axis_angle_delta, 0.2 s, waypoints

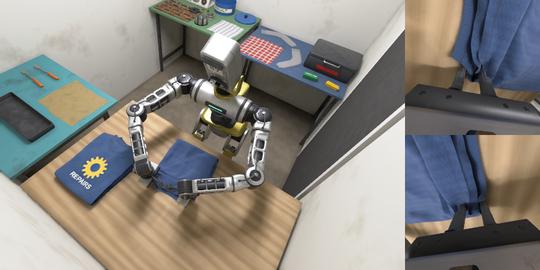R 491 -117 798, -21 -1 -98, 98 6 -21, 32. L 474 84 797, -21 -1 -98, -98 -6 21, 30. Base. Camera 819 266 1841, -55 -24 -80, -50 86 8

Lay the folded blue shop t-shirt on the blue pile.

right position: -0.4 0.0 -0.1; rotation: -0.04 1.00 0.00 2.1; gripper: 2.5
left position: -0.4 0.0 -0.1; rotation: -0.04 0.97 -0.24 2.1; gripper: 2.7
base: 0.0 0.0 0.0
